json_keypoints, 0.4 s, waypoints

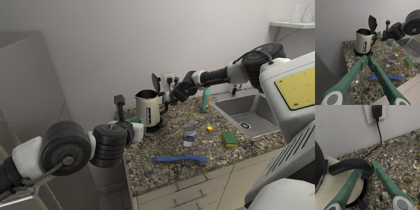R 774 -645 136, 71 -30 -64, -47 -88 -11, 21. L 566 -304 271, 60 -68 -43, -75 -66 -1, 4. Camera 157 -59 634, 65 -54 -53, -64 -77 0
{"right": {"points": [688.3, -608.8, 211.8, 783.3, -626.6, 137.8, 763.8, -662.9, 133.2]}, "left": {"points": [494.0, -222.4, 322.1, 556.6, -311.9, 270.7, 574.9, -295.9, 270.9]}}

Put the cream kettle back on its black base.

{"right": {"points": [684.5, -610.0, 209.9, 775.9, -634.4, 135.4, 766.0, -652.9, 132.3]}, "left": {"points": [492.5, -221.5, 322.6, 554.0, -311.9, 271.4, 574.5, -294.0, 271.5]}}
